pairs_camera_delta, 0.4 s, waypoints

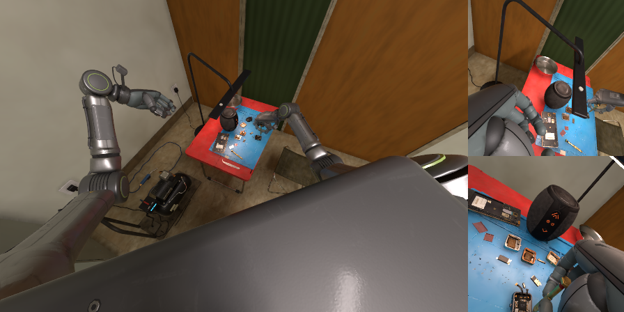R 166 -154 965, 1 52 85, -78 -53 33, 0, tips 21 43 127, 22 65 130, 8 54 74, -12 52 66, -26 50 60. L -252 -174 649, 74 57 35, -7 59 -81, 10, tips 21 -36 128, 21 -76 130, 7 -52 88, -12 -48 79, -25 -47 71. Camera 804, 0 -52 -85

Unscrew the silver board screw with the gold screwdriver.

R: position x=-1 y=+4 z=+0 rotation rx=-0.1 ry=-15.3 rz=-25.0 thumb thumb_x=+2 thumb_y=+10 thumb_z=-5 index index_x=+2 index_y=-10 index_z=-5 middle middle_x=+0 middle_y=-1 middle_z=+1 ring ring_x=+1 ring_y=+0 ring_z=+0 little little_x=+1 little_y=+0 little_z=+0 | L: position x=+0 y=+0 z=+0 grip=+1 thumb thumb_x=+0 thumb_y=+0 thumb_z=+0 index index_x=+0 index_y=+0 index_z=+0 middle middle_x=+0 middle_y=+0 middle_z=+0 ring ring_x=+0 ring_y=+0 ring_z=+0 little little_x=+0 little_y=+0 little_z=+0
